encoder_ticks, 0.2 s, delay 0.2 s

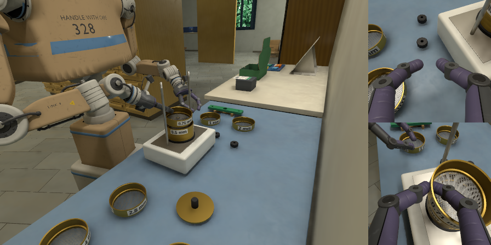R joints 10 22 -56 116 -13 -46 114, 320 28 168, 48 67 -57, 83 -55 6, 0, tips 0 -6 145, 0 6 146. L joints -17 15 4 110 -42 -27 106, 370 199 107, 66 -48 -57, -58 -81 0, 17, tips 0 17 146, 0 -17 146. Torso joints 597. Base. Camera 617 -617 461, -31 84 -44, 95 32 -6
2160,2298,1407,3371,1895,1524,3340,0,0,-6,145,0,6,146,1849,2220,2088,3294,1566,1741,3252,17,0,17,146,0,-17,146,597,0,0,2048

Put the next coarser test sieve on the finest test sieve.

2152,2296,1403,3343,1917,1551,3313,0,0,18,131,0,-33,115,1850,2220,2088,3294,1566,1741,3252,17,0,17,146,0,-17,146,597,0,0,2048
